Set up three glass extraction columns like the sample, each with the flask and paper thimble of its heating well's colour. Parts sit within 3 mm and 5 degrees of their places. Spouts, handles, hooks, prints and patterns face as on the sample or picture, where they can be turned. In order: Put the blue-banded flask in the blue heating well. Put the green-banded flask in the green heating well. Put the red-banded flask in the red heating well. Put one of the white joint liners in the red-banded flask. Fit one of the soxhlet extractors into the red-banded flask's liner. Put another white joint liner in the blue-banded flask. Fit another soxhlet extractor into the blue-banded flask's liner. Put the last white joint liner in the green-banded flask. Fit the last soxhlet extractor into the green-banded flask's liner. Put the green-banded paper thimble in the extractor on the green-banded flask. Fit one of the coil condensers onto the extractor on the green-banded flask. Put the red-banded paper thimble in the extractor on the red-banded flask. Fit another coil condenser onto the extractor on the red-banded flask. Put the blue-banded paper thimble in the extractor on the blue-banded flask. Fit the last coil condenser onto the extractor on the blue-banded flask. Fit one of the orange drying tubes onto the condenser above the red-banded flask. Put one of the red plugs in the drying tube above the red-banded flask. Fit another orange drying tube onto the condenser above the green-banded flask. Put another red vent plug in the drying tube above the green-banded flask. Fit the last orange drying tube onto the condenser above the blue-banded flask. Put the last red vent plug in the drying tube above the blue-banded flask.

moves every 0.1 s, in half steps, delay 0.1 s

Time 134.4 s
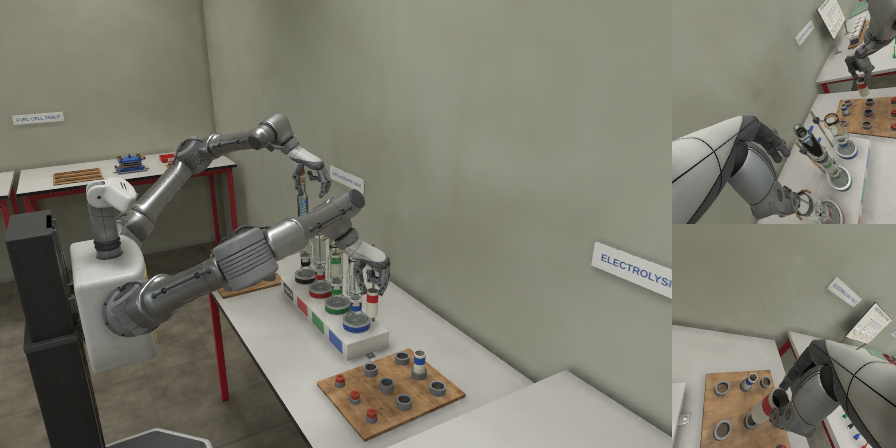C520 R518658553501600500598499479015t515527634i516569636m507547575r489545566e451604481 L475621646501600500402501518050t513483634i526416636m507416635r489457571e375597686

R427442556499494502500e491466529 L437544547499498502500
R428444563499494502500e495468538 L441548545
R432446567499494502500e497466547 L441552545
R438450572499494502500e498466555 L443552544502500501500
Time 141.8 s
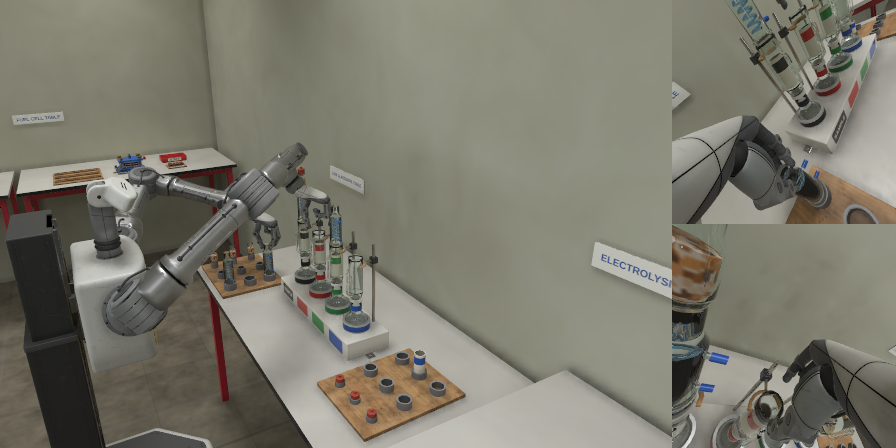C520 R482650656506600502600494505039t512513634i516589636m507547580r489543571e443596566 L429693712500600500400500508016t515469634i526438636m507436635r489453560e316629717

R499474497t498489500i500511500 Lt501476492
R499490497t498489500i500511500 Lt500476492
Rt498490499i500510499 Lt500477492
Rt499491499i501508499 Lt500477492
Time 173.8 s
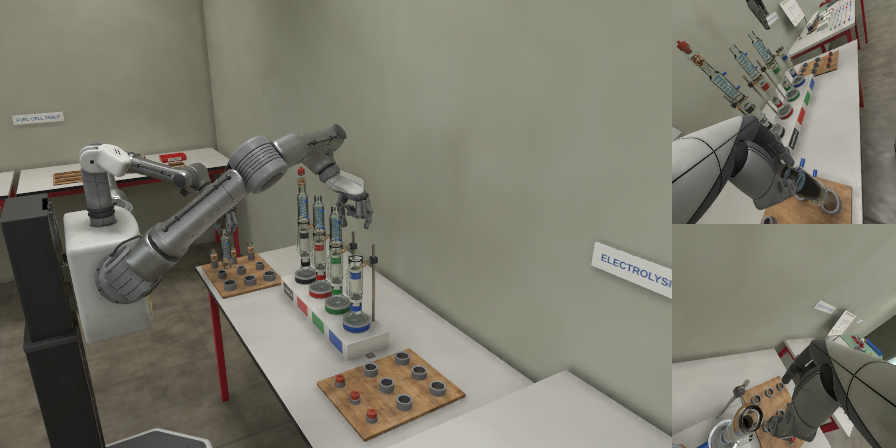C520 R510631601504600498589496455032t513517634i517584636m507547580r489543571e453570533 L393670694500600500406500533015t516468634i526436635m507436635r488453560e284603706

R495500491500496500500 L511490487t501474491
R493500488500492500500 L526482475t500474491
R489498481500488500500 L542472458t500474491
R486496473502484501500 L556464445t500474491
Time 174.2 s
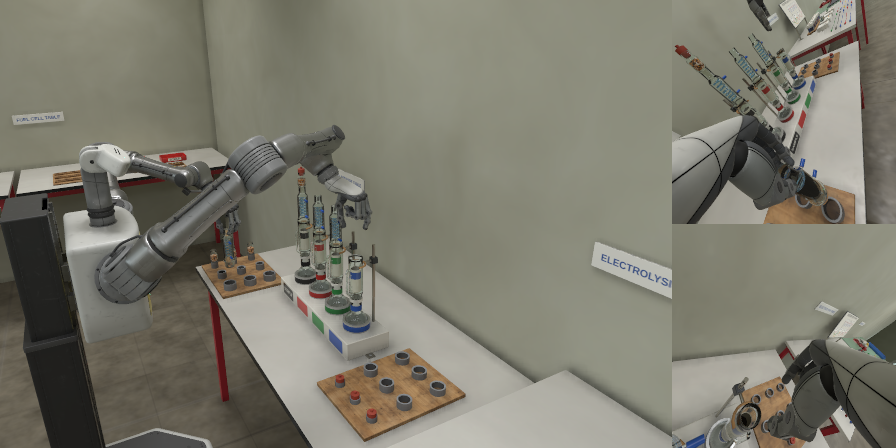C520 R509631599504600498591495459032t513517634i517584636m507547580r489543571e453569529 L399667689500600500406500533016t516468634i526436635m507436635r488453560e289603709

R481498466501478503500 L566458436t500474491
R478498463499474502500 L571456432t500474491
R476498462499472502500 L573454431t500474491e597486520
R476498462501472503500 L572456433t500474491
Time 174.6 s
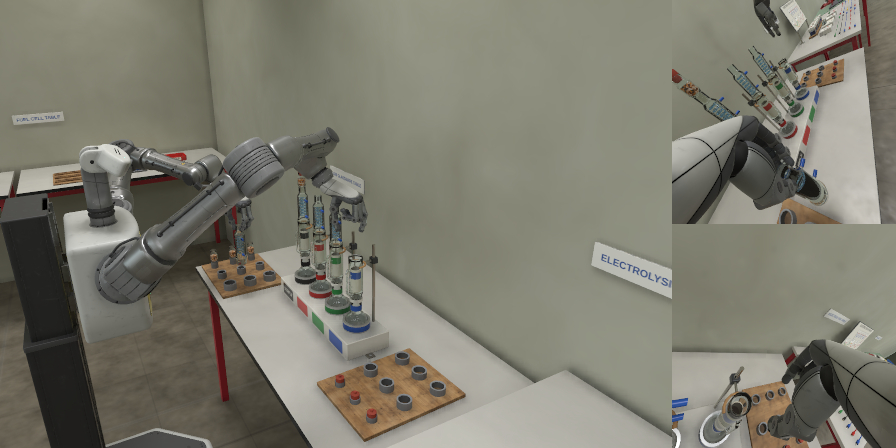C520 R505631593504600499597496475032t513517634i517584636m507547580r489543571e452568519 L412659677500600500406500533016t516468634i526436635m507436635r488453560e303602713

R474498461501472503500 L574456434t500474491
R477498460501474503500 L574458434t500474491
R476496462501474503500 L576456434t500474491
R476498462501472503500 L574458434t500474491
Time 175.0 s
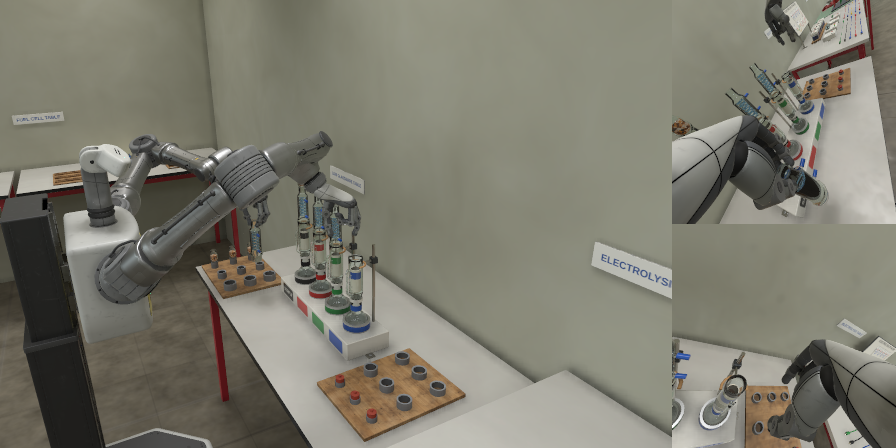C520 R499631584503600500600497498032t513517634i517584636m507547580r489543571e450569501 L431649661499600500406499533016t516468634i526436635m507436635r488453560e331598715

R474498461499472502500 L574458434t500474491e602476478
R476498462499474502500 L572456433t500474491
R477498465501474503500 L572454433t500474491
R478498467500476504500 L571454432t500474491
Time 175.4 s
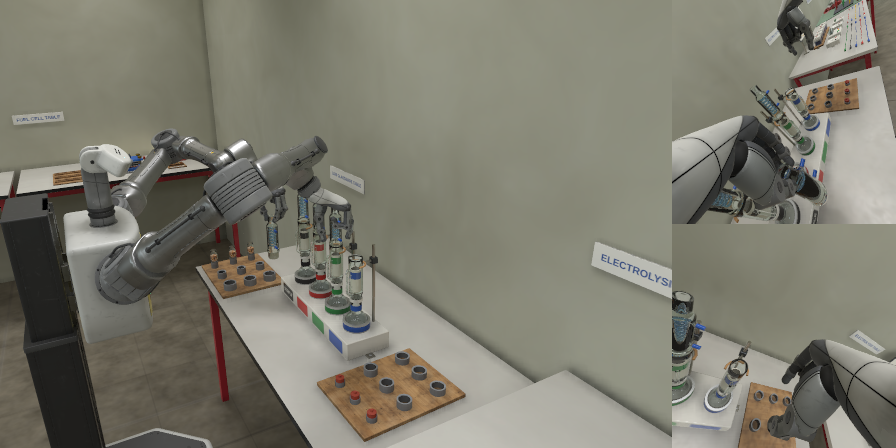C520 R495631577502600500599498516032t513517634i517584636m507547580r489543571e448572490 L445641648499600500406499533015t516468634i526436635m507436635r488453560e347594711

R483498472501480503500 L569452431t500474491
R487498481502486501500 L565452434t500474491e580474450
R490498489499492502500 L565452434t500474491e576472443
R492498494499496502500 L567452435t500474491e576476439
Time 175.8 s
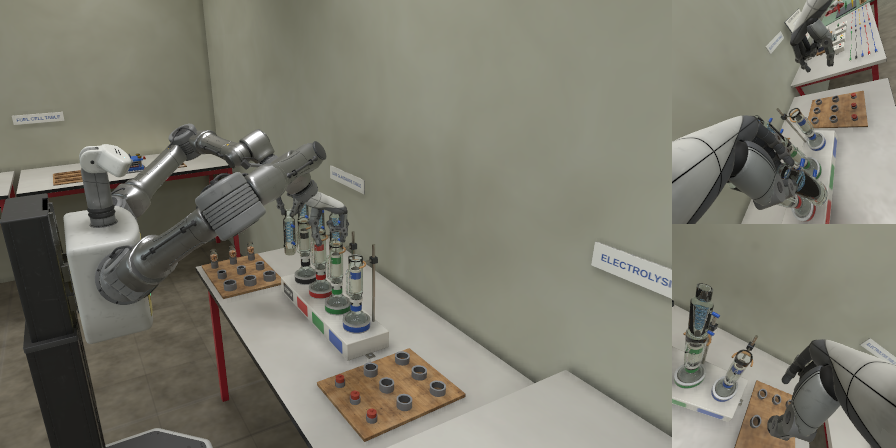C520 R492631572501600500596499529032t513517634i517584636m507547580r489543571e446576480 L461631634499600500406499533015t516468634i526436635m507436635r488453560e367588700

R496498498500498500500 L571456436t499474491e576482434
L574458438t499474491e574488429
L577462442t499474491e572492424
L581464443t499474491e570496418
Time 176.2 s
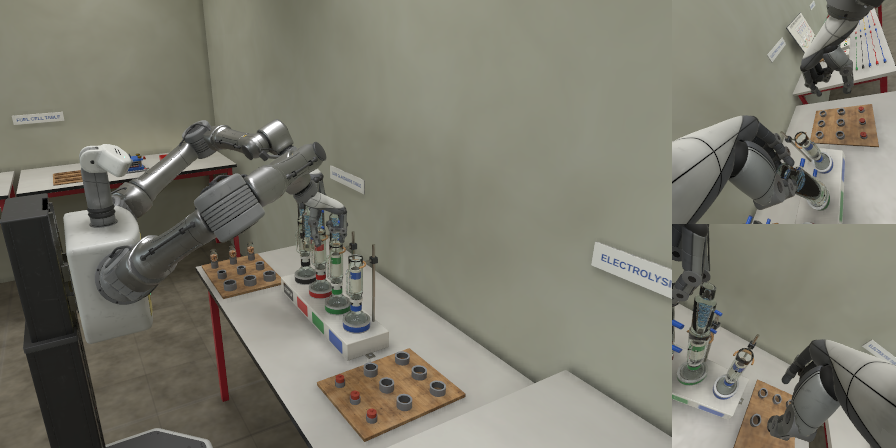C520 R492631572500600500595500531032t513517634i517584636m507547580r489543571e446576479 L478622619499600500406499533015t516468634i526436635m507436635r488453560e383583686

L583468447t499474491e570502414
L586472450t499474491e569508407
L590478452t499474491e566514396
L583488458t499474491e558520397
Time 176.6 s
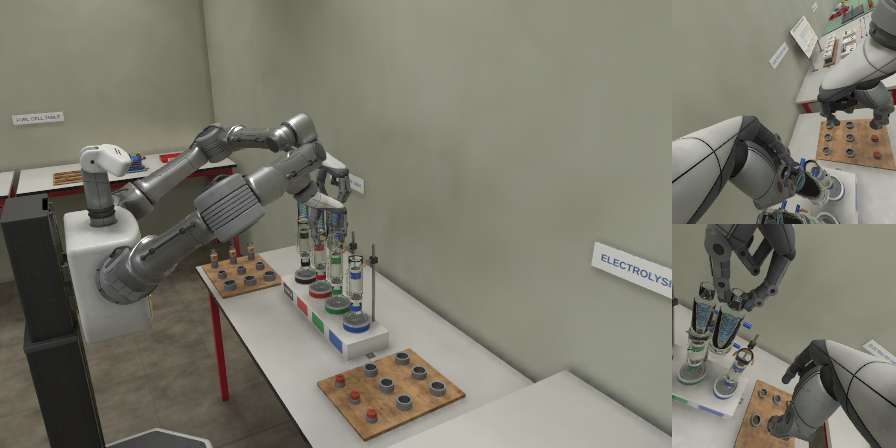C520 R492631572500600500595500531032t513517634i517584636m507547580r489543571e446576479 L499616606499600500406499533015t516468634i526436635m507436635r488453560e402583660

L567496466t499474491
L545506480t499474491
L520514492t499474491
L504514502t499474491
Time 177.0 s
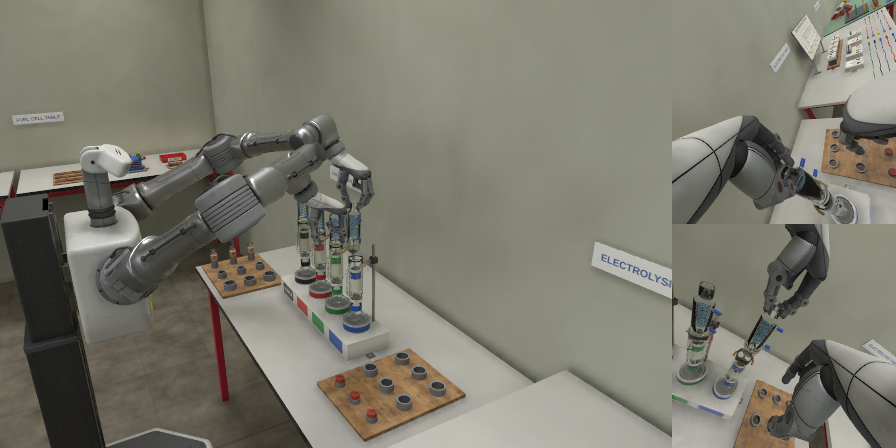C520 R492631571500600500595500531032t513517634i517584636m507547580r489543571e446576479 L510617600499600500406499533015t516468634i526436635m507436635r488453560e409587647

L497506505499502497500t499474491
Lt499474491
Lt499474491
Lt499474491
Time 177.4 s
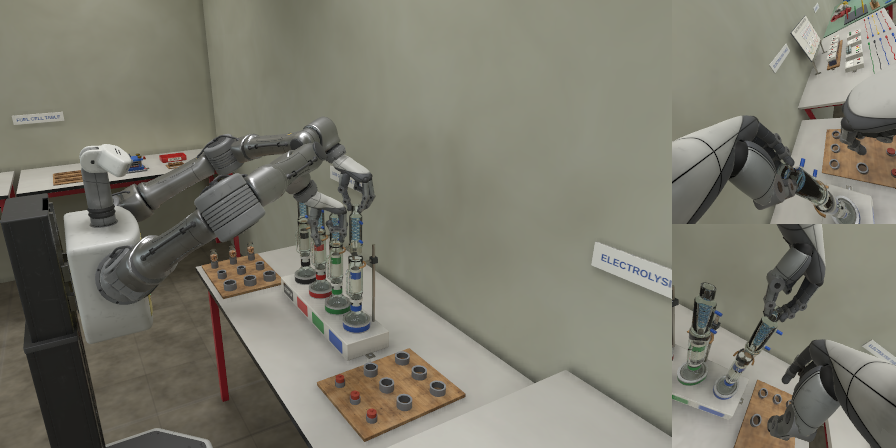C520 R492631572500600500595500531032t513517634i517584636m507547580r489543571e446576479 L511618600500600500406500534015t516468634i526436635m507436635r488453560e409588647

Lt499474491
Lt499474490
R494498504 L494496504t498474490
R493496505 L491496505t498475490
Lt498475491
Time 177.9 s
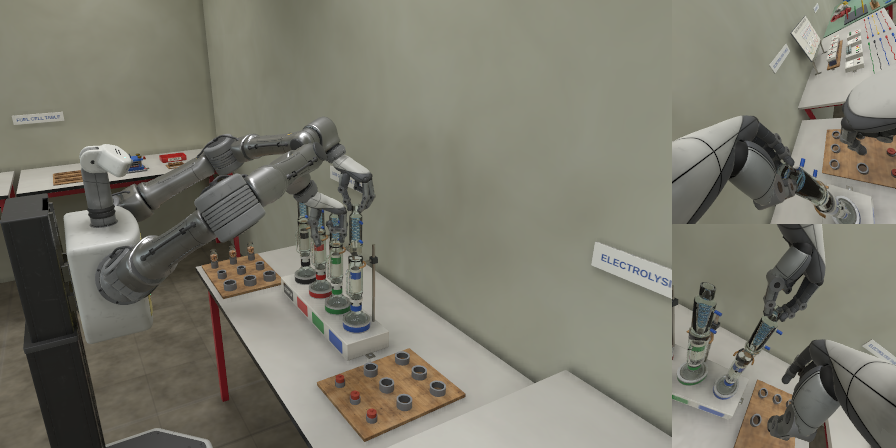C520 R492631572500600500595500530032t513517634i517584636m507547580r489543571e446576479 L511618600500600500406500534015t516468634i526436635m507436635r488453560e409588648

L495498502t498475491
Lt498475491
Lt498475491
L496498503t498475491
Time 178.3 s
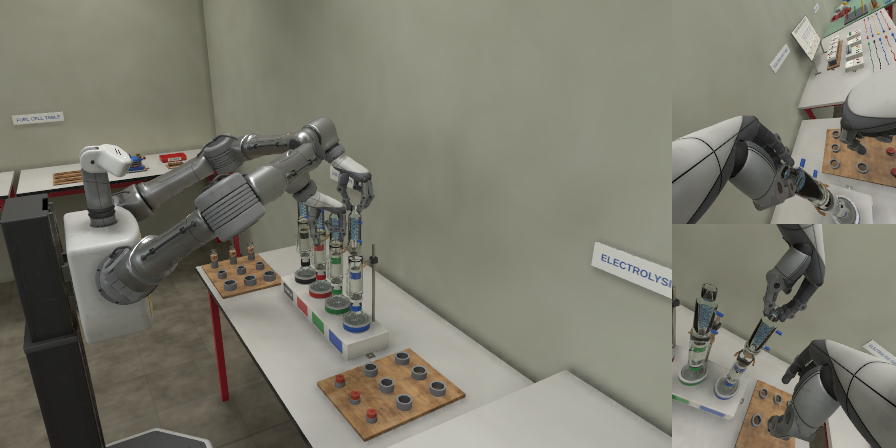C520 R491631572500600500595500531032t513517634i517584636m507547580r489543571e446576479 L510618601500600500406500534015t516468634i526436635m507436635r488453560e409588648

L496502505501498498500t498475491
L496506505t498475491
L496512503501500498500t498475491
L497520501t498475491
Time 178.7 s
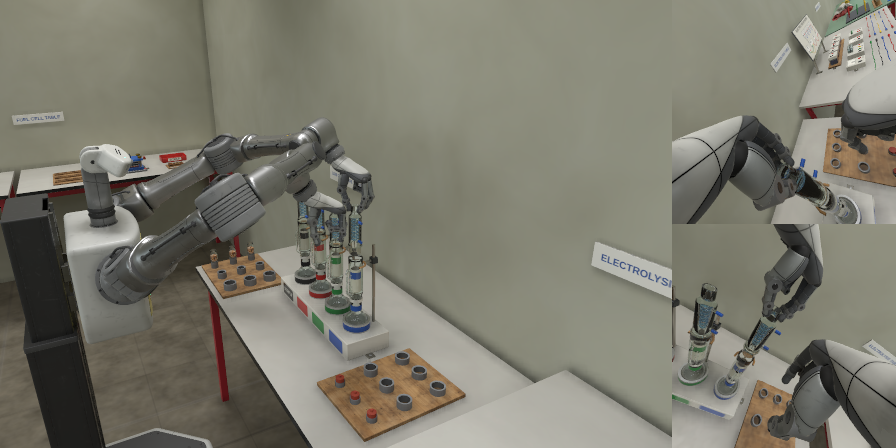C520 R491631572500600500595500531032t513517634i517584636m507547580r489543571e446576479 L510619601501600500406501533015t516468634i526436635m507436635r488453560e409588649

L497524501t498475491
L496524500t498475491i498511496
L496524500t498475491
L496524500t498475491e503510504
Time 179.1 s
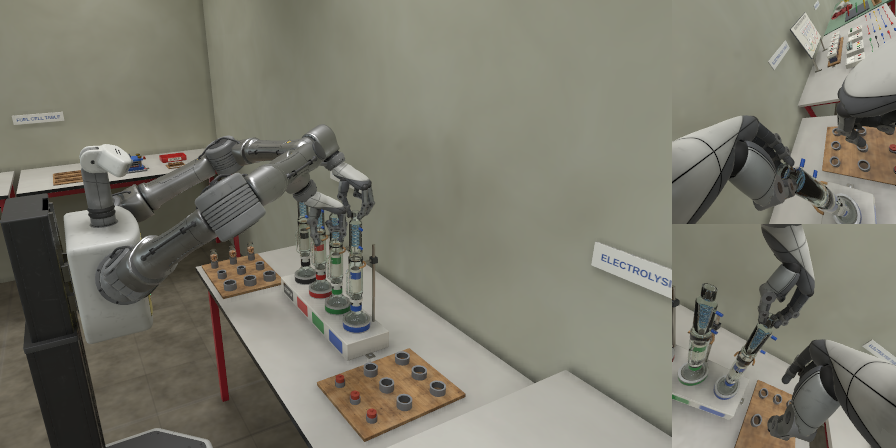C520 R491631572500600500595500531032t513517634i517584636m507547580r489543571e446576479 L511624601501600501406501533015t516468634i526436635m507436635r488453560e409590651

L496522503t498475491m499514493
L496516503t498475491
Lt497475491
Lt497475491m500513494
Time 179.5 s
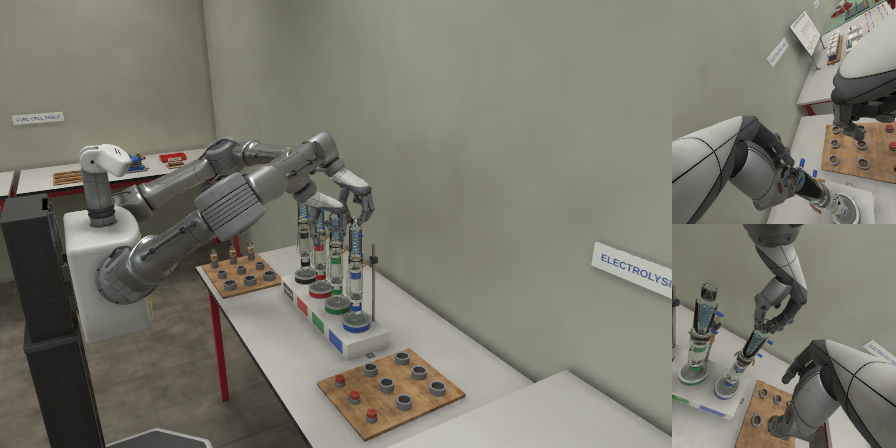C520 R491631572500600500595500531032t513517634i517584636m507547580r489543571e446576479 L510628601501600500406501533015t516468634i526436635m506436635r488453560e409591653

Lt497475491
Lt497475491
Lt497475491
Lt497475491
Lt498487496i499505498m500507497
L497502501t500501500i500501500m500501500
L497500501i500499500m500499500
Li500499500
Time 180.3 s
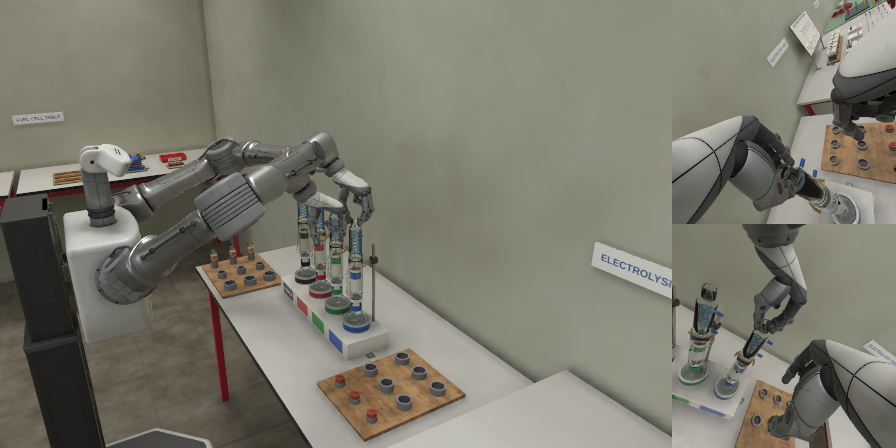C520 R491631572500600500595500531032t513517634i517584636m507547580r489543571e446576479 L510628601501600500406501533017t515469634i526436635m507436635r488453560e409591653

R497498501 L496492500t500499500i500499500m500499500
L496480500t500500499i500498500m500499500
L496462500t499504500i500494500m500495500
L492448503500498500500t499508500i500490500m500488500r500502505
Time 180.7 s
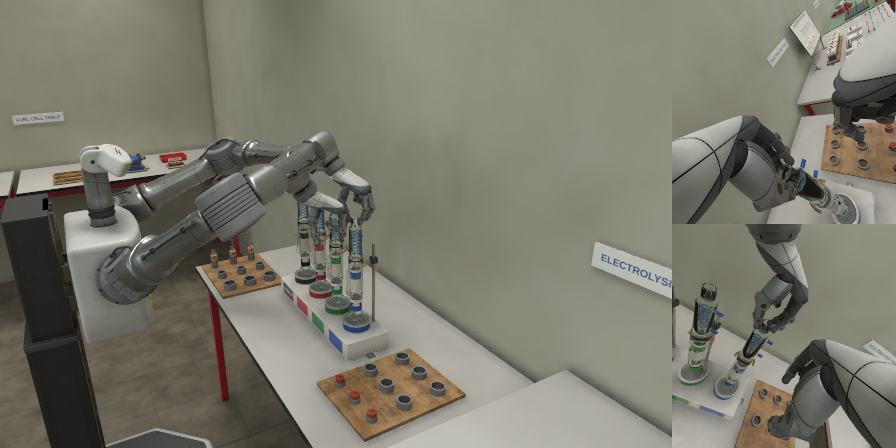C520 R491631572500600500595500531032t513517634i517584636m507547580r489543571e446576479 L510626601501600501406501533021t515471633i526433635m506434635r488453560e409590652

L477444516500492500500t498510500i500488500m500487500r501503507
L455450534500486500500t498510500i499488500m500488500r501503507e468464534
L435464553500480500500t498510500i499489500m500490500r500501506e450460562
L421478566498478499500t498509500i500490500m500490500e441466580
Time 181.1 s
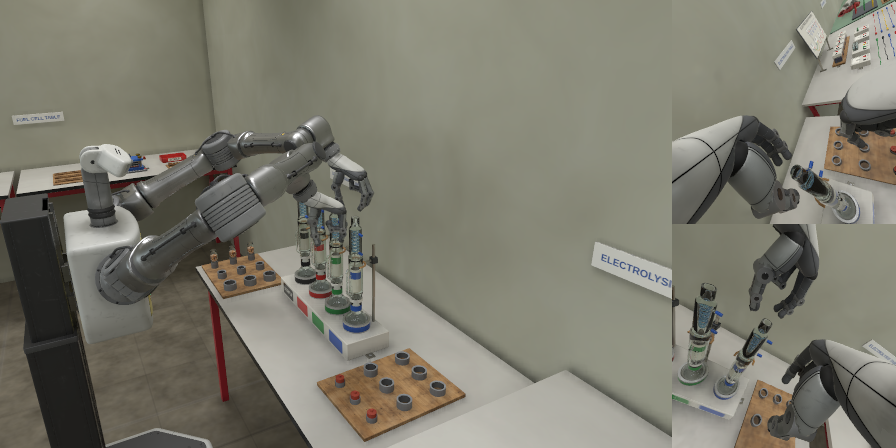C520 R491631572500600500595500531032t513517634i517584636m507547580r489543571e446576479 L506617605501600501404501528044t513481634i526420635m507420635r489456567e405585655

L414492572499478502500t499505500i500493500r500500503e435476584
L413500574499480502500e433482579
L416506573499480502500e431486573
L416510573499480502500
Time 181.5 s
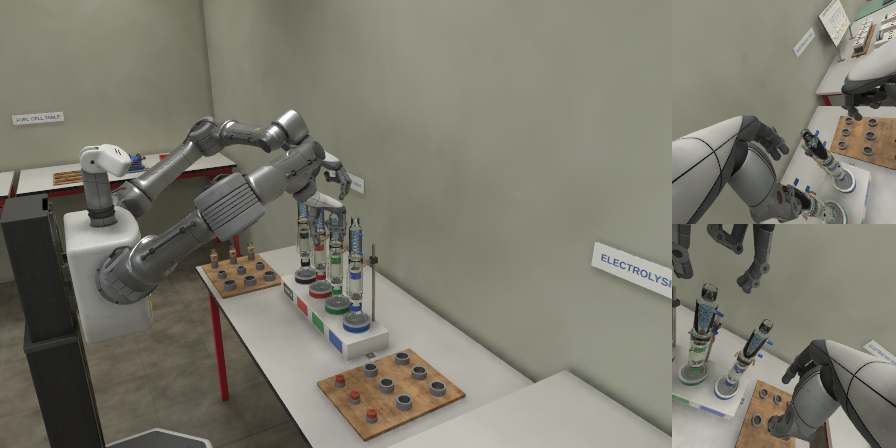C520 R491631572500600500595500531032t513517634i517584636m507547580r489543571e446576479 L489614620502600500401502512062t512489634i526410635m507410635r489456571e390578673

L417514575500480504500
L421520577500480504500
L424522579501478503500e429504555
L426526580499478502500e427506551
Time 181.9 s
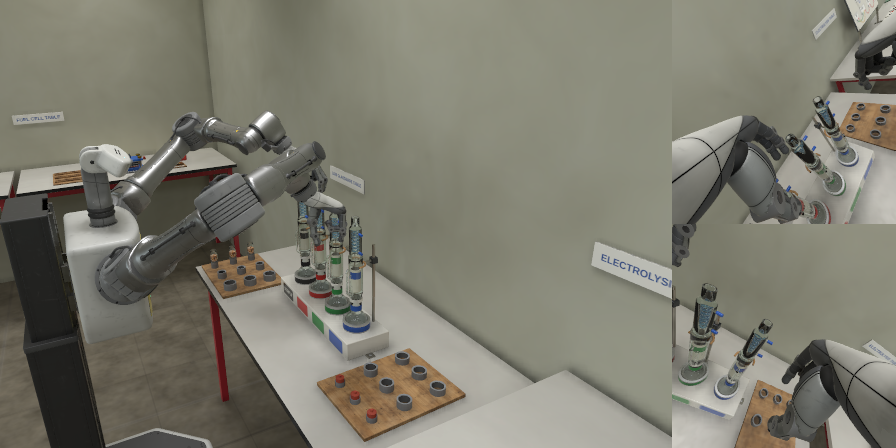C520 R491631572500600500595500531032t513517634i517584636m507547580r489543571e446576479 L472617636501600500400501496063t512489634i526410635m507410635r489456571e373577689

L428528581499480502500e427512549
L430532582501480503500
L433536583501478503500
L438538583499478502500
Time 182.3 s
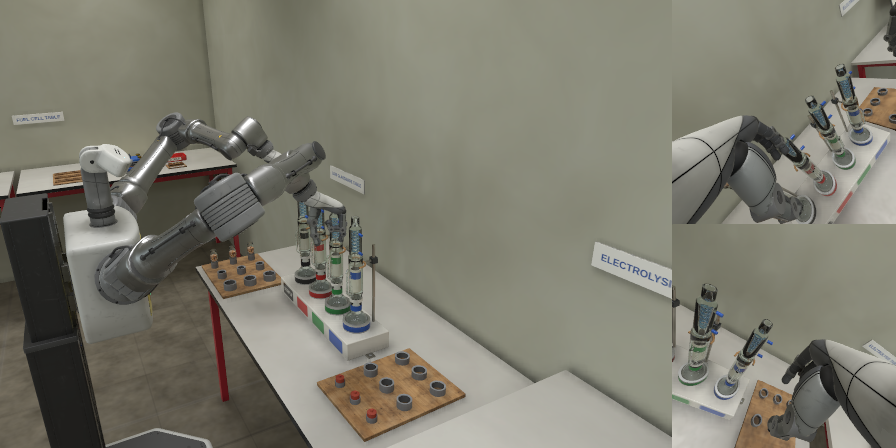C520 R491631572500600500595500531032t513517634i517584636m507547580r489543571e446576479 L456624653501600500402501480063t512489634i526410635m507410635r489456571e356579700

L440540584499478502500
L440542582501478503500e433524528
L440542582502478501500e433524523
L442540583502480501500e434528522
